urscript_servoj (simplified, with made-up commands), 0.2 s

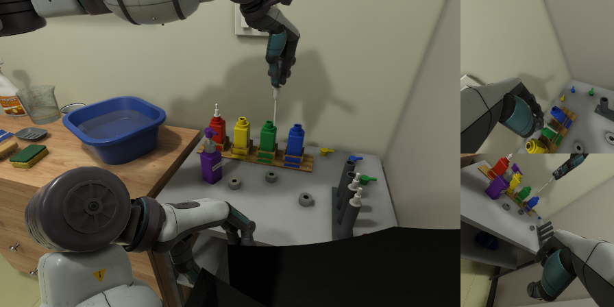R joints 16 -5 -52 138 -67 -115 19, 377 -19 911, 0 -39 -92, 95 -29 12, 50, tips 22 23 154, 30 93 155, 6 93 154. L joints 113 37 -85 101 62 -70 52, 795 35 1094, 0 -1 -100, -96 28 0, 0, tips 22 -47 153, 31 -65 155, 5 -66 155. Torso joints 478. Base. Camera 163 -145 1306, 74 37 -57, 44 -90 -2
right: servoj([0.2860, -0.0814, -0.9079, 2.4155, -1.1757, -2.0080, 0.3293])
right: rq_move(149)
right: set_thumb([0.022, 0.023, 0.154])
right: set_index([0.030, 0.093, 0.155])
right: set_middle([0.006, 0.093, 0.154])
left: servoj([1.9638, 0.6429, -1.4859, 1.7637, 1.0815, -1.2168, 0.9105])
left: rq_move(255)
left: set_thumb([0.022, -0.047, 0.153])
left: set_index([0.031, -0.065, 0.155])
left: set_middle([0.005, -0.066, 0.155])
set_torso([0.478])
set_base([0.000, 0.000, 0.0000])

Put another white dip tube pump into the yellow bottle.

right: servoj([0.2857, -0.0809, -0.9081, 2.4143, -1.1761, -2.0078, 0.3298])
right: rq_move(148)
right: set_index([0.030, 0.092, 0.155])
right: set_middle([0.006, 0.094, 0.154])
left: servoj([1.9587, 0.7033, -1.4843, 1.7294, 1.0924, -1.1980, 0.8688])
left: rq_move(254)
left: set_thumb([0.023, -0.055, 0.150])
left: set_index([0.029, -0.060, 0.153])
left: set_middle([0.006, -0.062, 0.153])
set_base([0.000, 0.000, 0.0002])
